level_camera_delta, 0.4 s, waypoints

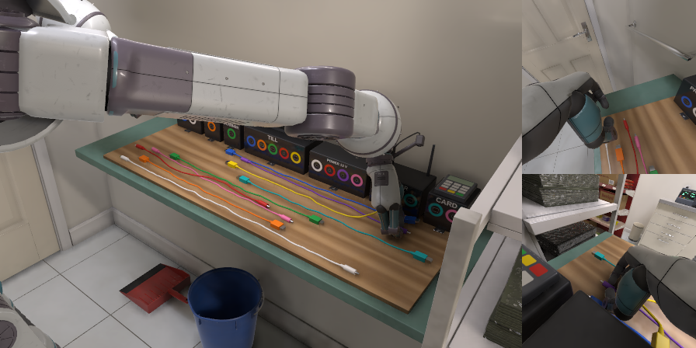R 337 720 940, 32 94 -13, -37 0 -93, 1, tips 25 42 132, 27 73 135, 8 54 93. L -406 581 1347, 15 96 24, 83 2 -56, 11, tips 24 -36 133, 26 -81 135, 8 -54 93. Base. Camera 730, 0 51 86, 100 0 0

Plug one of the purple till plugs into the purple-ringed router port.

R500503498499500500499t504525487i505476487m500499493 L501500500500500500499t500499499i500500500m500500500
